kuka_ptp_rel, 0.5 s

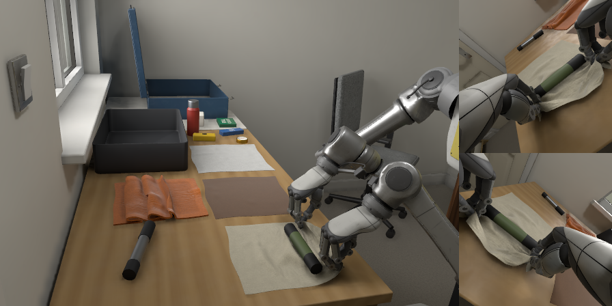R joints 34 30 -49 126 17 -102 64, 555 -99 25, -4 0 -100, 100 4 -4, 0, tips 20 56 129, 26 65 137, 6 49 130, -11 46 61. L joints 29 19 -40 123 10 -105 49, 560 84 28, -4 1 -100, -99 10 4, 0, tips 20 -56 130, 27 -65 137, 6 -54 131, -11 -46 60. Torso joints 641. Base. Camera 990 695 551, -24 -90 -36, -97 24 5

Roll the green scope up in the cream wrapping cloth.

R: PTP_REL {A1 5.29, A2 -0.09, A3 4.02, A4 -3.84, A5 11.23, A6 -3.92, A7 -0.68}
L: PTP_REL {A1 5.44, A2 -1.72, A3 4.88, A4 -4.31, A5 8.20, A6 -6.43, A7 -1.36}
